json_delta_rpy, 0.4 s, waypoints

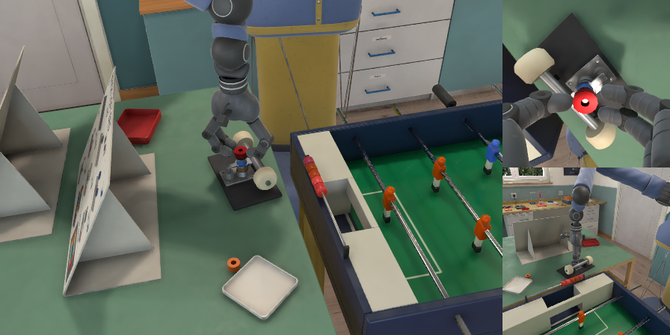R 749 -175 833, 1 0 -100, -38 -93 -1, 33, tips 0 -28 158, 15 27 160, -15 26 160. Base. Camera 1699 -81 1576, -77 -6 -64, -2 100 -6

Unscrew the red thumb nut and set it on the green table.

{"arm": {"position": {"x": 0.6, "y": -1.9, "z": -0.2}, "rotation": {"roll": 0.3, "pitch": 0.3, "yaw": -44.5}, "thumb": {"thumb_x": 0.0, "thumb_y": 1.0, "thumb_z": 0.0}, "index": {"index_x": 0.0, "index_y": 0.6, "index_z": 0.1}, "middle": {"middle_x": 0.0, "middle_y": -0.4, "middle_z": -0.1}}, "base": {"forward": 0.1, "left": 0.2, "turn_left": 0.0}}
